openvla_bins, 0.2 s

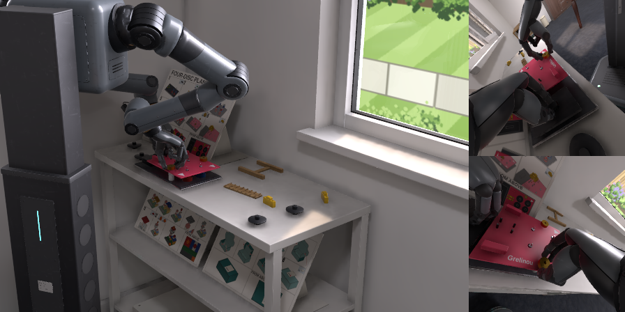R -207 28 2208, 0 94 34, 95 -11 30, 23, tips 17 26 123, 25 66 124, 6 66 124, -13 41 58. L -263 -14 2376, 0 94 34, -63 -26 73, 8, tips 17 -33 123, 24 -58 125, 6 -58 125, -14 -43 56. Base. Camera 849, 0 -94 -34

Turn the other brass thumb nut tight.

128 128 128 129 50 99 67 128 128 128 128 128 128 128 128 128 128 128 128 128 128 128 128 128 128 0 128 128 128 128 128 128 128 128 128 128 128 128 128 128 128
